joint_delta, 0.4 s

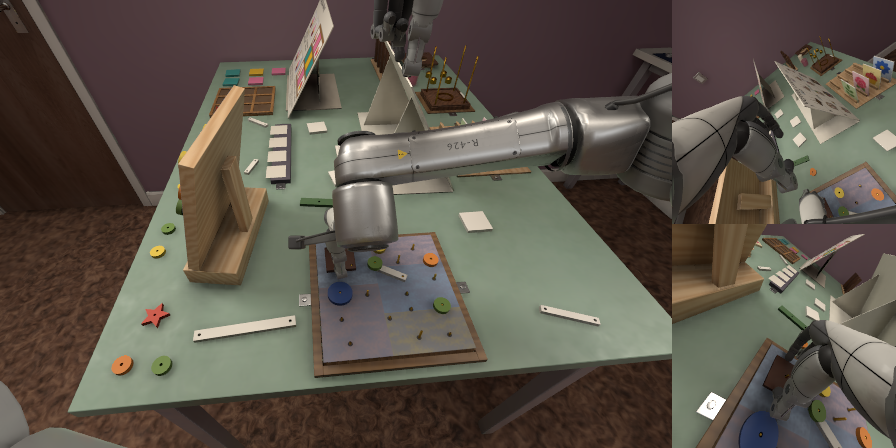R joints 92 28 -86 109 -127 71 -88, 503 100 31, -3 4 -100, 95 31 -2, 30, tips 14 18 124, 16 81 124, 7 49 68, -11 47 60. L joints 135 48 -101 114 95 -77 107, 592 26 353, 0 0 -100, -95 -30 0, 24, tips 15 -23 122, 17 -79 123, 6 -47 80, -11 -43 71. Torso joints 614. Base. Head 12 46. Camera 134 18 514, 68 15 -72, 21 -98 0

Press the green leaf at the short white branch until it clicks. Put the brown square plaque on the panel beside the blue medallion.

R503502502501504501499502t500499501i500501500m500500500r500500500 Lt500500500m500500500r500500500
